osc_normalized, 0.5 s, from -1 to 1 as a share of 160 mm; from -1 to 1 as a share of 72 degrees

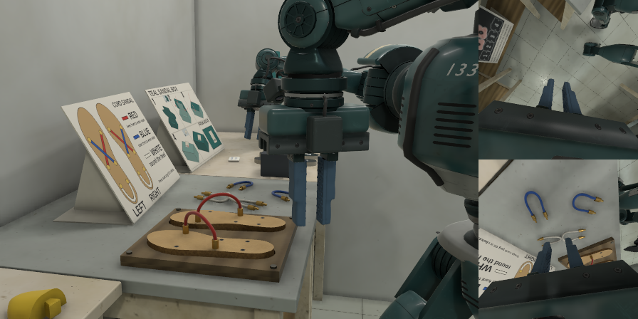R 230 -575 159, 25 22 -94, -66 75 0, 28. L 417 181 200, -1 1 -100, -99 11 1, 18. Base. Camera 643 650 375, -28 -93 -21, -96 29 0

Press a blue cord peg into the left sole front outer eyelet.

[0.000, 0.000, 0.000, 0.000, 0.000, 0.000, 0.48, 0.000, 0.000, 0.000, 0.000, 0.000, 0.000, 0.67, 0.006, 0.017, 0.008]
